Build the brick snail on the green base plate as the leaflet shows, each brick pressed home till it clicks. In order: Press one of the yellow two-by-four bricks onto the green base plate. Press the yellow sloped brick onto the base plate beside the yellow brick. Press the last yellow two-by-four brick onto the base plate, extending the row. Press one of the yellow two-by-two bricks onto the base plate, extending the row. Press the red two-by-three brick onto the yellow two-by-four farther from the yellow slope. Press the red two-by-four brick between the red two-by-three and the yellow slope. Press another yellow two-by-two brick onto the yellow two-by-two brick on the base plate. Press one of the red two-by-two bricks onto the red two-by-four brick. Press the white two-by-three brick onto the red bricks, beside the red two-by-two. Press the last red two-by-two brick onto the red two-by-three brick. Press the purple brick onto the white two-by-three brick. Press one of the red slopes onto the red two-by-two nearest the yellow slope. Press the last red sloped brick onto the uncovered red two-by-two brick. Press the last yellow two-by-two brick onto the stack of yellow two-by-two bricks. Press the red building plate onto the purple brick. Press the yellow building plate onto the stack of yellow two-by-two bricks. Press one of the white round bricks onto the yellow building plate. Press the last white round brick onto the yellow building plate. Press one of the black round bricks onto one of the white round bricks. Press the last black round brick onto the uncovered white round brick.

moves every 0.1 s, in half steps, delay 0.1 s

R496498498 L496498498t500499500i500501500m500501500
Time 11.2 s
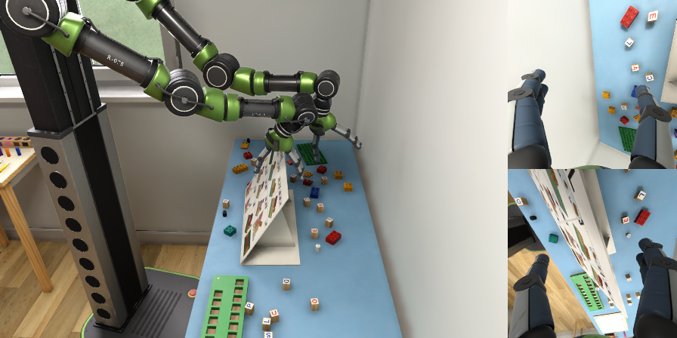C532 R515677525500600500596500474126t500425646i512574647m488574647e451598501 L564672547546588487415548523126t500575645i512426647m488426647e470609573

R496498498501500498500 L494502508499498502500t500491500i500509500m500509500
R498498499502500496500 L488508523497492503500t500488500i500512500m500512500
L486510529t500489500i500511500m500511500
R496498498 L489506521497494501500t500489500i500511500m500511500
Lt500489500i500511500m500511500
Lt500489500i500511500m500511500
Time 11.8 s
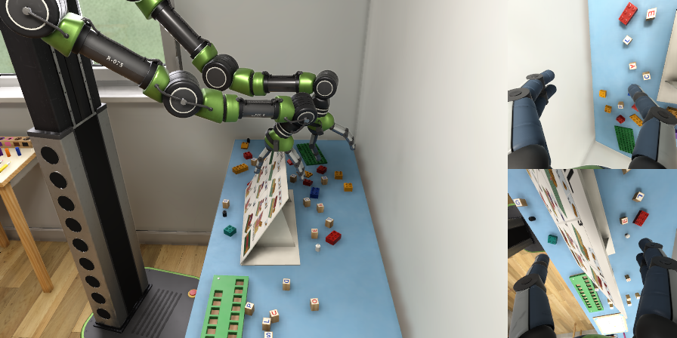C532 R516677525501600501596499474126t500425646i512574647m488574647e450599501 L563674551545588487414547520105t500562646i512440647m488440647e468611575

Lt500489500i500511500m500511500
L496498498t500489500i500511500m500511500
Lt500489500i500511500m500511500
Lt500489500i500511500m500511500
Lt500489500i500512500m500512500
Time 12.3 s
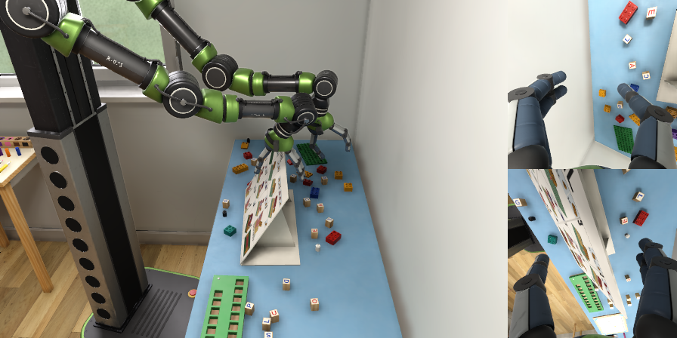C532 R516678525501600501596499474126t500425646i512574647m488574647e450600500 L563674551545588487414547519069t500543646i512458647m488458647e468611575

L494496499t500493500i500507500m500507500
Lt500492498i500506499m500506499
L494496498t500498500i500502500m500502500
Lt500493499i500506499m500506499
Lt500481495i500515497m500515497
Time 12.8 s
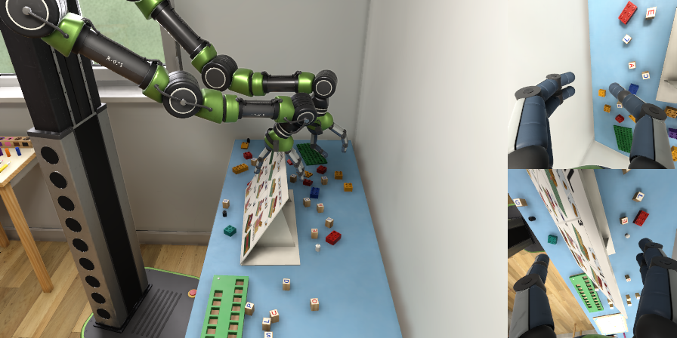C532 R516678525501600501596499474126t500425646i512574647m488574647e450600500 L563673551545588487414547519048t500533645i512467647m488467647e468611575

Lt500498500i500502500m500502500
Lt500504501
hold
R496498498 L496498500
R502504496501502492500 L490504513497496501500
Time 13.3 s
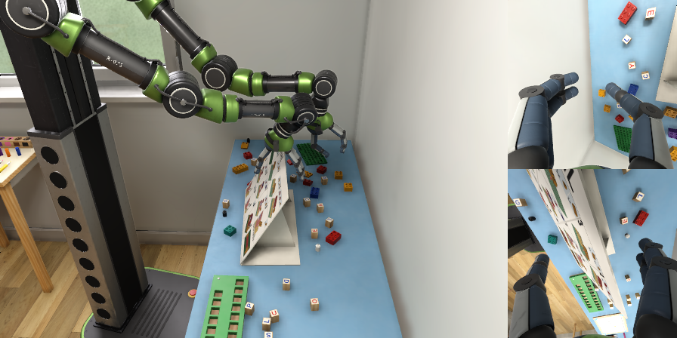C532 R516678525501600501596499474126t500425646i512574647m488574647e450600500 L562673551545588487414547519042t500530645i512471646m488471646e468611575

R509512495503504482500 L485512530496490505500
R514514487505504472500 L475524559491480507500
R516510478509504465500 L466534584487468510500
R507500464509504458500 L458544608483456514500
R496486448509502454500 L451550620480448517500
